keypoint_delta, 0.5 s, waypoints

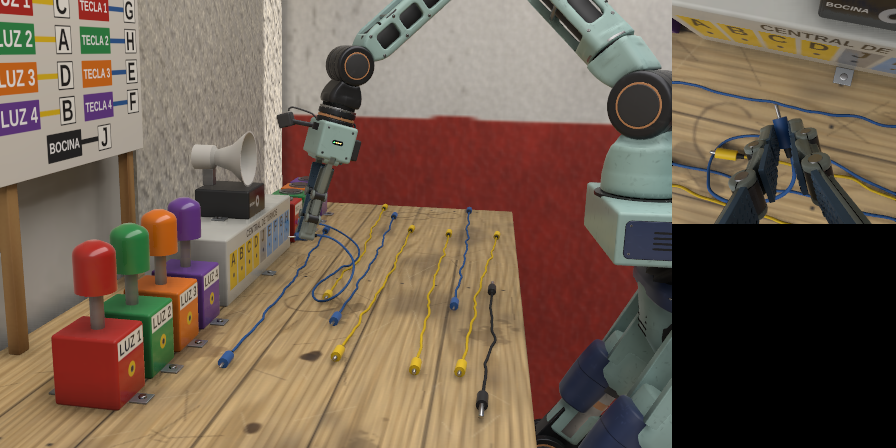R -46 299 1315, -25 97 -8, -27 1 96, 12. Base. Camera 1205, 0 22 98, 100 -1 0

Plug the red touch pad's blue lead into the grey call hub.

R517503608489500531508500508 B500500500
